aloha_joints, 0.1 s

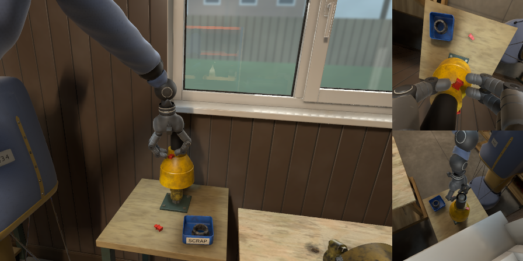R joints 135 6 -117 110 -46 29 11, 628 183 960, 6 15 -99, -99 -14 -8, 28, tips 0 -25 159, 15 25 160, -15 27 160. Torso joints 493. Base. Camera 768 -661 1340, -5 95 -31, 100 7 4
[2.350, 0.105, -2.035, 1.921, -0.805, 0.506, 0.189, 0.18, 0.000, -0.025, 0.159, 0.015, 0.025, 0.160, -0.015, 0.027, 0.160, 0.493, 0.000, 0.000, 0.000]

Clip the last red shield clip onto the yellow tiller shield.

[2.363, 0.127, -2.065, 1.936, -0.790, 0.519, 0.063, 0.16, 0.000, -0.025, 0.159, 0.015, 0.023, 0.160, -0.015, 0.023, 0.160, 0.493, 0.000, 0.000, 0.001]
